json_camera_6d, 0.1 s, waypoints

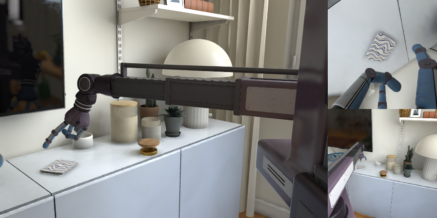R -350 127 1054, -42 86 27, -88 -47 11, 111, tips 0 28 101, 71 41 147, -71 41 147. Camera 441, 1 -98 -20
{"arm": {"position": [-0.350, 0.127, 1.054], "rotation": [-0.223, 0.193, -0.955, -0.878, -0.465, 0.111], "gripper": 0.111, "thumb": [0.000, 0.028, 0.101], "index": [0.071, 0.041, 0.147], "middle": [-0.071, 0.041, 0.147]}}

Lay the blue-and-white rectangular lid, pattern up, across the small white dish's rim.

{"arm": {"position": [-0.350, 0.127, 1.055], "rotation": [-0.223, 0.192, -0.956, -0.878, -0.465, 0.111], "gripper": 0.112, "thumb": [0.000, 0.027, 0.100], "index": [0.071, 0.041, 0.147], "middle": [-0.071, 0.041, 0.146]}}
